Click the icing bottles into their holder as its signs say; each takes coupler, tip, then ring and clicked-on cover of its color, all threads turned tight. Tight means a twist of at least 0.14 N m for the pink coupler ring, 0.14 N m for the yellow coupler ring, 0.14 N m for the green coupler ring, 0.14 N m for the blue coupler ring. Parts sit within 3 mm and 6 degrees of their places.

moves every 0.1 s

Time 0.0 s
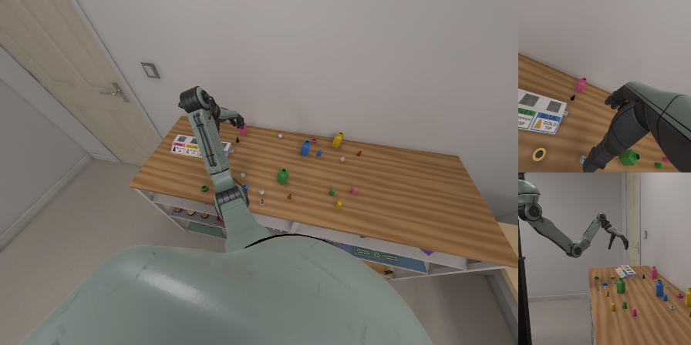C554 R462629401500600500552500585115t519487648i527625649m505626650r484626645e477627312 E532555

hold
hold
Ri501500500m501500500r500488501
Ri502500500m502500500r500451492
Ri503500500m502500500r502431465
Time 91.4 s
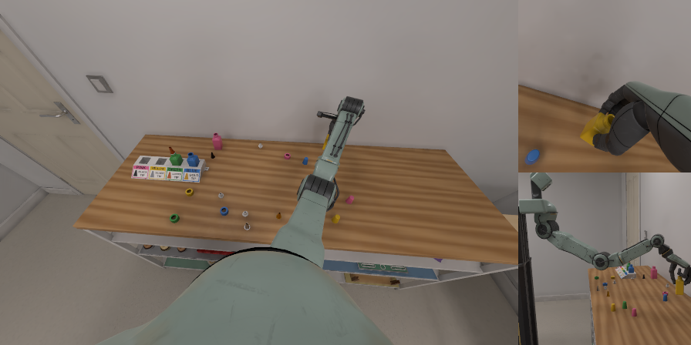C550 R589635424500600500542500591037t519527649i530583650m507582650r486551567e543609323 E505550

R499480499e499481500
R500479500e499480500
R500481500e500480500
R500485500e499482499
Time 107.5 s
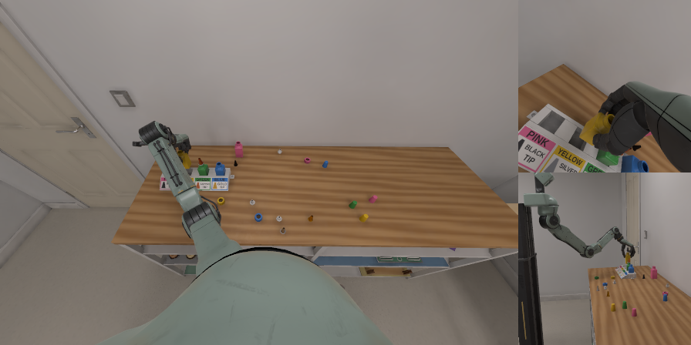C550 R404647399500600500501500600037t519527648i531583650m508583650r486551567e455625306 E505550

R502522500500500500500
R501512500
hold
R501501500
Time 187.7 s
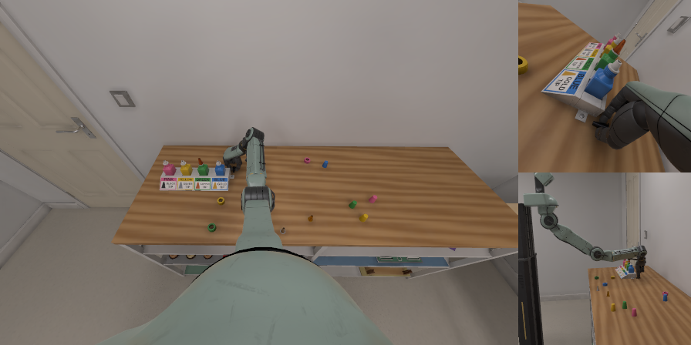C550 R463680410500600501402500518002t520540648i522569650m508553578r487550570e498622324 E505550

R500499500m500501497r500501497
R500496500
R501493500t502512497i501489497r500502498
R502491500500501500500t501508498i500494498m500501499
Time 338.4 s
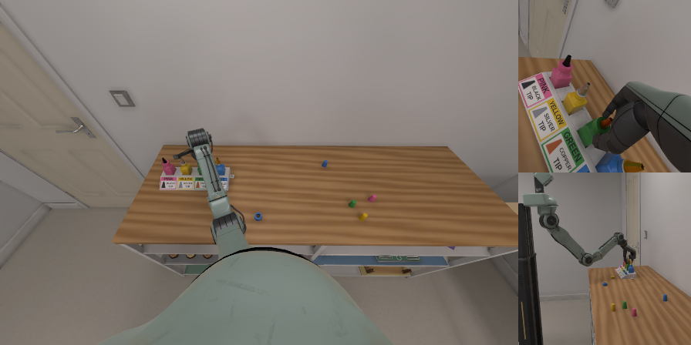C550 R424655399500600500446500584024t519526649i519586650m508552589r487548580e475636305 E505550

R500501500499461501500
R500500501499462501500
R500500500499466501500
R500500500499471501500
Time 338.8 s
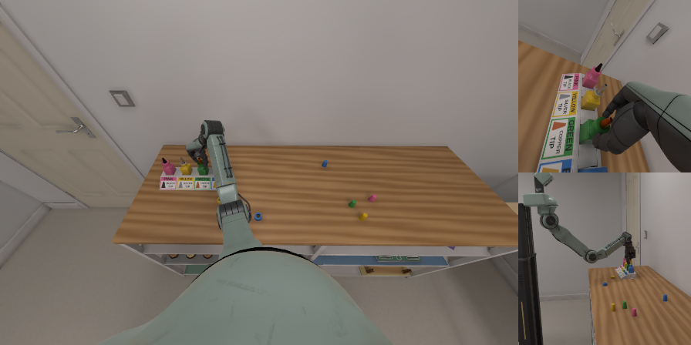C550 R424655399500600500409500542024t519526649i519586650m508552589r487548580e479629314 E505550

R500500500499480501500
R500500500499488501500
R500500499500494501500
R501500499500498500500
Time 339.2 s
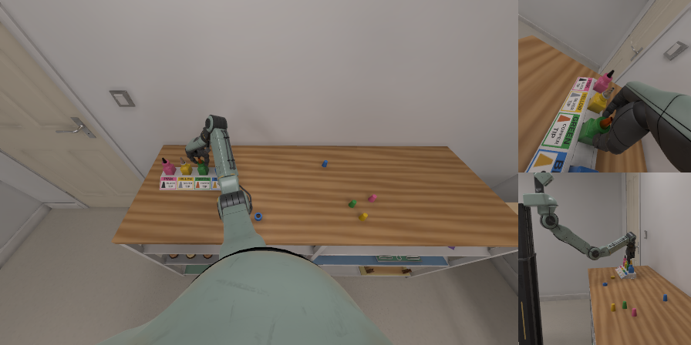C550 R424655398499600500402499521024t519526649i519586650m508552589r487548580e479624319 E505550

hold
hold
R499500500500502500500t500503500i500497500
R499500500500503500500t500507500i501493500
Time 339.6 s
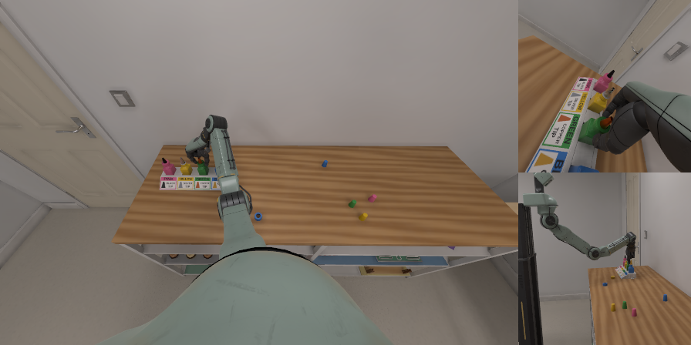C550 R424655398499600500402499522023t519527649i519586650m508552589r487548580e479624319 E505550

R499500500500505500500t500510500i501490500
R500500500500507500500t500501500
R500500500500513500500t500504499i500497499
R500501500500519500500t501508498i501493498m500500498r500500498
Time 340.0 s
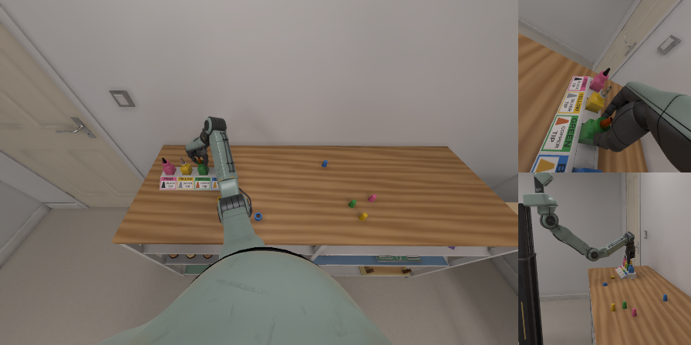C550 R424655399499600500406499534018t519529650i520580651m508552589r487548580e479627316 E505550

R500500500500524500500t502510498m500500496r500500496
R500500500500527500500t502508498
R500500500500528500500m500500496r500500496
R499500500500528499500m500500496r500500497
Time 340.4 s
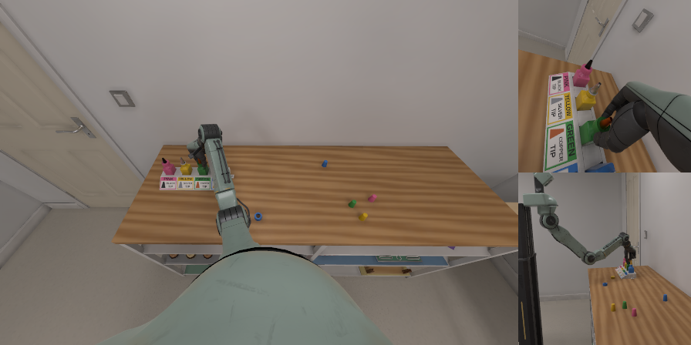C550 R424655399499600499427499568017t519530649i520580651m508553585r487548575e478634309 E505550

R500500500500525499500m500500496r500500497
R500499500500522500500m500500496r500501497
R500499500500516500500
R500500500501509499500
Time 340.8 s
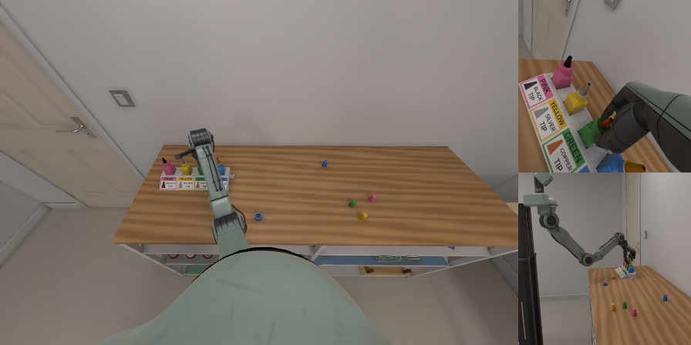C550 R424655399499600500452500588017t516530649i521580651m508553580r487549571e475637304 E505550

R500500500500504499500t505508499m500501499r500501499
hold
hold
R500499500500497500500t505507499i500495499
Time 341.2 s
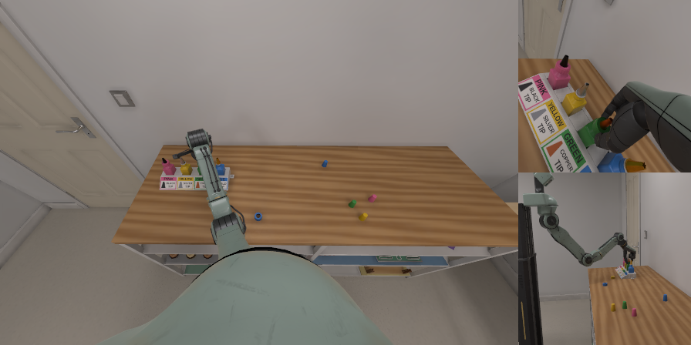C550 R424655399499600500455500589018t517530649i521580651m508554579r487550571e474637304 E505550

R500499500500492500500t502502500i500498500
R500500500500485500500t499500500i500501500
R500500499500478500500t499499500
R500500500500471500500i500501500
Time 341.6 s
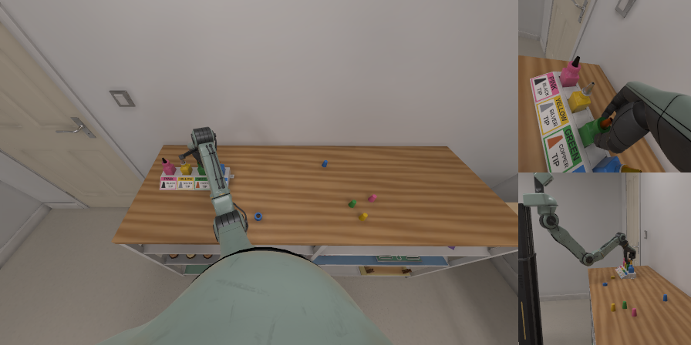C550 R424655398500600500436500577019t517529649i521581651m508554579r487550571e476635307 E505550

R500500501500466501500t500499500i500501500
R500500500500468501500t500497500i500503500
R501499500500474501500t501495499i499506499m500500502r500499503
R500499500500482500500t502497499i499504499m500499506r500499506
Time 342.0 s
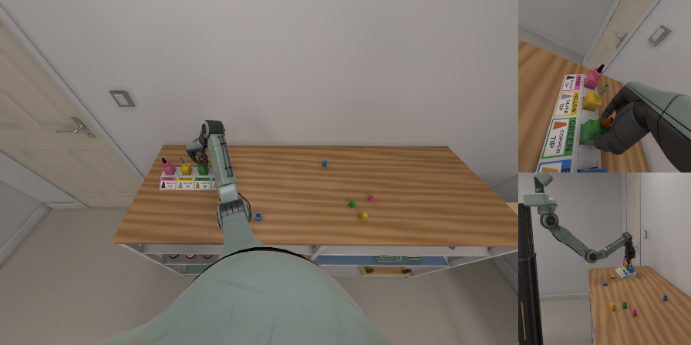C550 R424655398499600500408499540024t517526649i520585650m508554579r487550571e479629314 E505550

R500500500500489500500t502500500m500500507r500499506
R500500499499495500500m500500506r500499505
Rm500500503
R500499500500500501500t501501500m500500502r500500502
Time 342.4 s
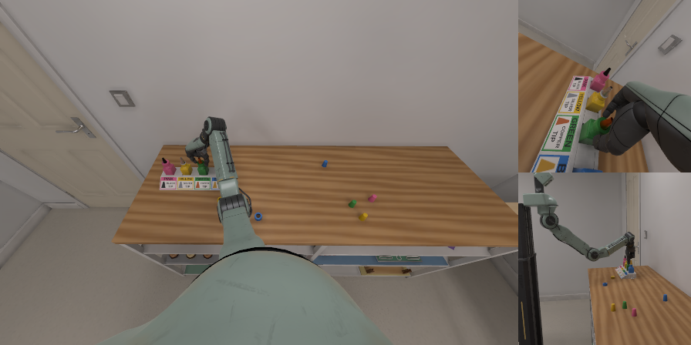C550 R424655398500600499405500531025t519525649i520587650m508553587r487548578e479626317 E505550

Ri500499500m500500502
R500500500500500500500
Rt501502500
R501500500500501500500t500505500i500496500m500500501
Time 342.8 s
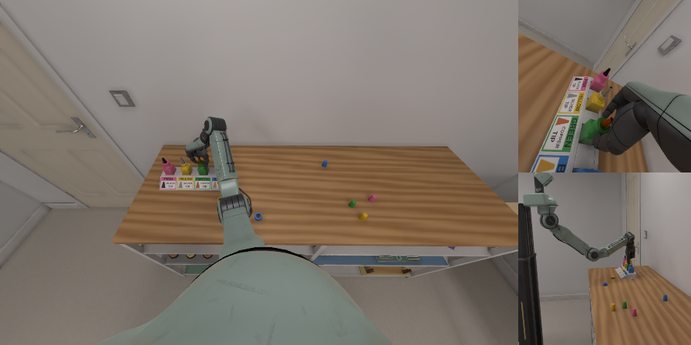C550 R424655398499600499405499531023t520527649i520586650m508553589r487549579e479626317 E505550

R501500500500503500500t500508500i500493500
R501500500500506500500t500510500i501490500
R500500500500509500500t500501500i500498500
R499500500500516500500t501507498i501494498m500500498r500500499
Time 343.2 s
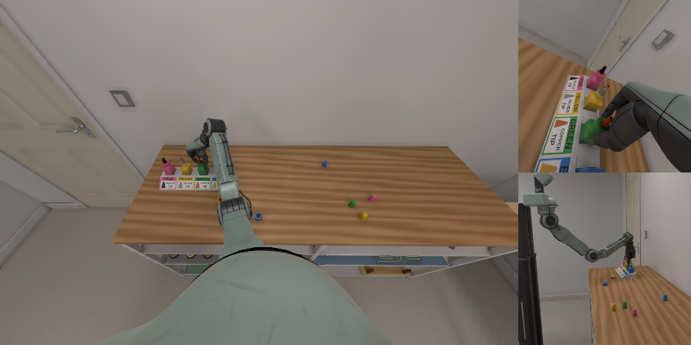C550 R424655399499600499409499542017t519530649i520581650m508553589r487549579e479628315 E505550

R500501500500522499500t502515496i502487496m500499496r500500496
R500500500500526499500t504521494i503483495
R500500500500527500500m500500496r500500496
R500500500501526500500t508521494i502481495m500500496r500500497
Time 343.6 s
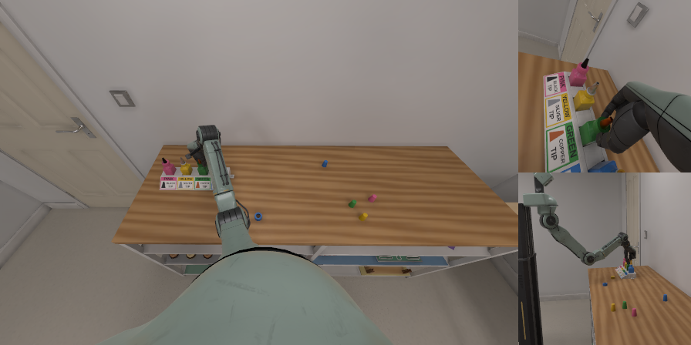C550 R424656399499600499432500573015t514532648i522580649m508552584r487549574e477634308 E505550

R500499500501525500500i501482495m500500496r500500497
R499499500500521500500t510521495m500500496r500501497
R499500500500516499500
R499499500500509499500t511521494m500500496r500501497
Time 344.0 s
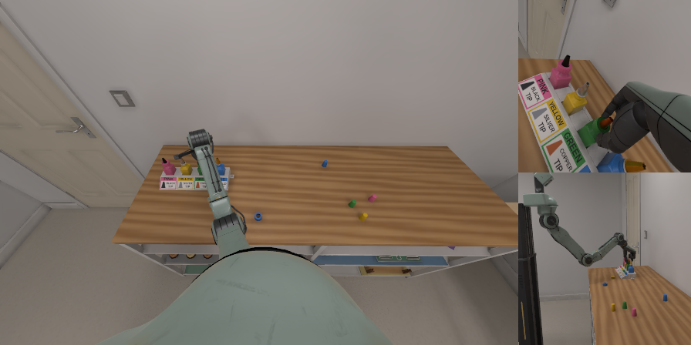C550 R424656399499600500454499589015t513532648i521579649m508552580r487550571e475637304 E505550

hold
Rt513522494m500501498r500501497
hold
Rt511517497i501488497m500501499
Rt503506499i500496499m500499500r500500501
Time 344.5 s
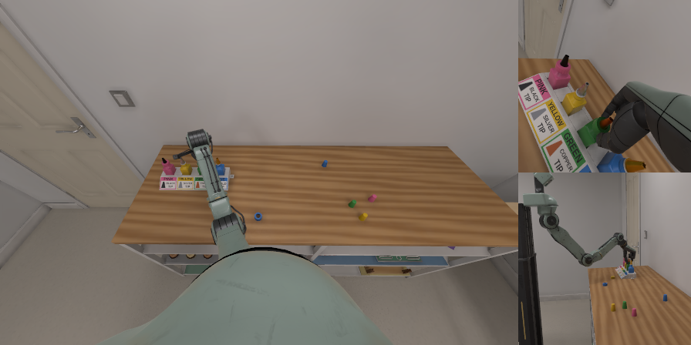C550 R424655399499600500455500589016t513531648i521580650m508552577r487551568e474637304 E505550

Rt500499500i500501500
Rr500499501
Rt501500500i500501500
Rt501500500
R500499500t501498500i500503500
Rt503493500i499507500m500500504r500499503
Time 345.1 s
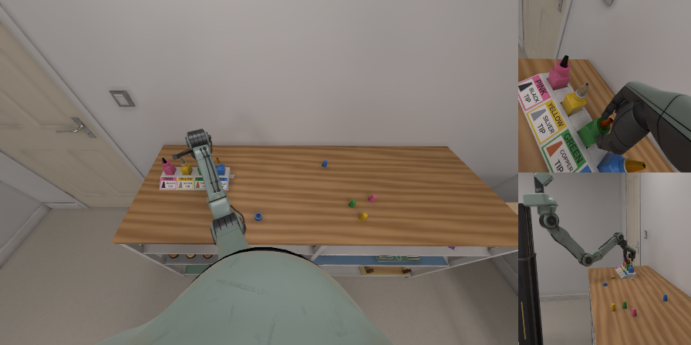C550 R424655399499600500455500590019t513529648i521582650m508552577r487550569e474637304 E505550

Rt506489500i499510500m500500507r500499507
Rt505489500i499512500m500500507r500499507
R500498499t503494500i499507500m500501507r500500506
R500492500m500501506r500500504
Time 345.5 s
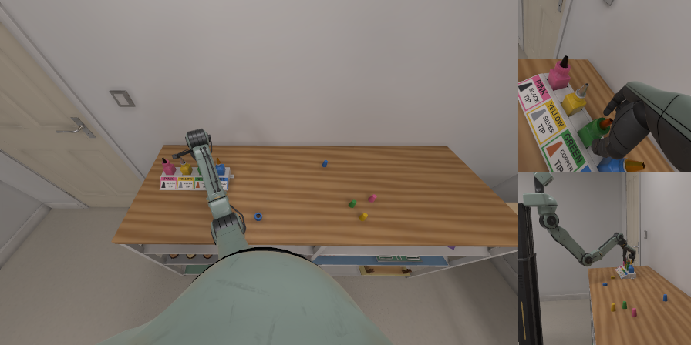C550 R424655399499600500456500590037t518517648i520595650m508552585r487548577e474637304 E505550

R500484500i500501500
R501479499t501500500
R503477498r500500501
R506477495
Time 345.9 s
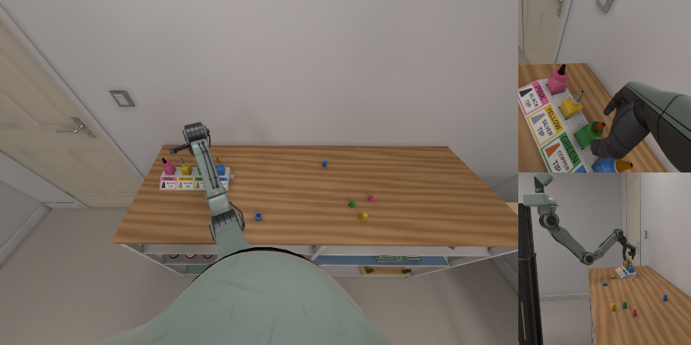C550 R425646398499600500456499590038t519517648i520596650m508553589r487548579e473634306 E505550

R511481491
R516488487
R520494484500499500500
R525500480
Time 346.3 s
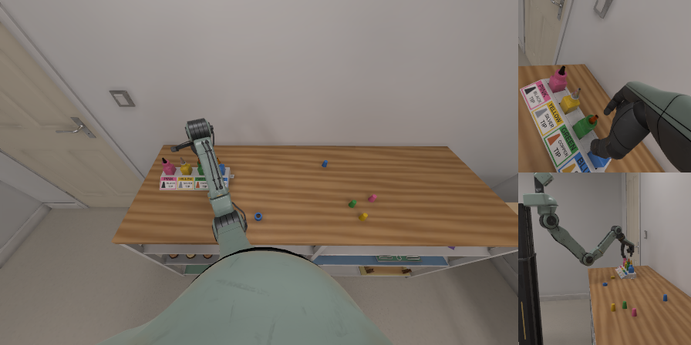C550 R431640393499600501455499589038t519517648i520596650m508553589r487548580e476636305 E505550

R530506475499499500500
R534510471
R537512469499499499500
R539515468
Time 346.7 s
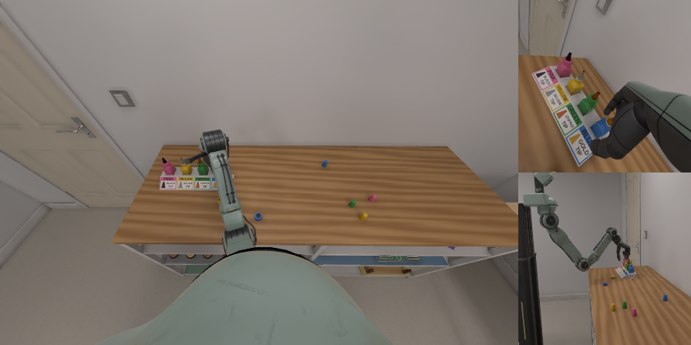C550 R446644381499600501454499589038t519517648i520596650m508553589r487548580e484645296 E505550

R539518467499499499500
R539519467
R539520468499499500500
R539521467499498500500
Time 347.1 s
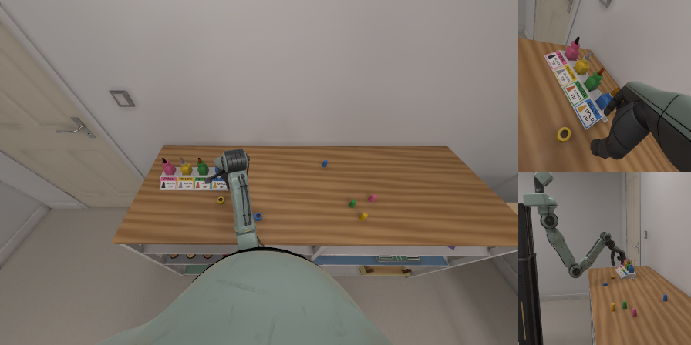C550 R463652367499600501453499588038t519517648i520596650m508553589r487548580e494654281 E505550

R539521467
R540521467499499499500
R539521468
R536520470499499499500
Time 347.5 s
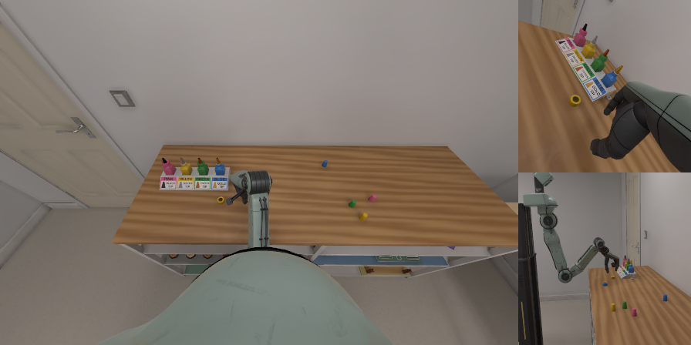C550 R479660354499600501451499587038t519517648i520596650m508553589r487548580e501660263 E505550

R533520472
R529518476
R524516480499499500500
R519514485
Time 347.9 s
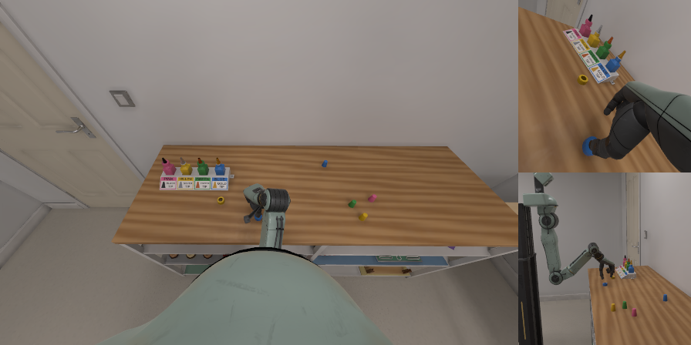C550 R494669342499600500450499586038t519517648i520596650m508553589r487548580e503662249 E505550

R514511489
R509508493
R505505495
hold
